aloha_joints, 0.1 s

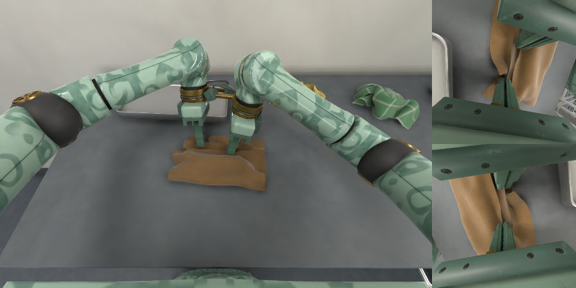R joints 63 18 -58 95 120 -131 30, 445 -41 883, -21 20 -96, 97 -10 -23, 2. L joints 80 12 -78 70 136 -125 6, 472 42 878, -41 -7 -91, -91 12 40, 2. Torso joints 293. Base. Head 0 55. Camera 156 0 1318, 57 0 -82, 0 -100 0
[1.391, 0.210, -1.360, 1.216, 2.382, -2.190, 0.103, 0.02, 1.097, 0.309, -1.006, 1.651, 2.087, -2.287, 0.527, 0.02, 0.293, 0.000, 0.000, 0.000, 0.000, 0.961]

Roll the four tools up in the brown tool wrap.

[1.389, 0.210, -1.360, 1.216, 2.379, -2.189, 0.101, 0.03, 1.086, 0.324, -1.017, 1.719, 2.048, -2.279, 0.557, 0.03, 0.293, 0.000, 0.000, 0.000, 0.001, 0.960]
